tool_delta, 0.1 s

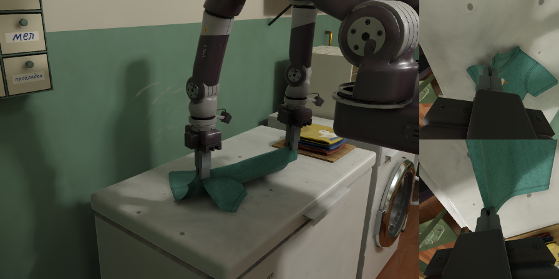R 254 427 1154, -1 100 1, -60 -1 80, 4. L -17 427 951, 0 100 0, -59 0 81, 4. Base. Camera 538, 0 33 94, 100 0 0

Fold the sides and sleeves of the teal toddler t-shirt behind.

R503497477501500502502 L503501477500500501502 B500500500
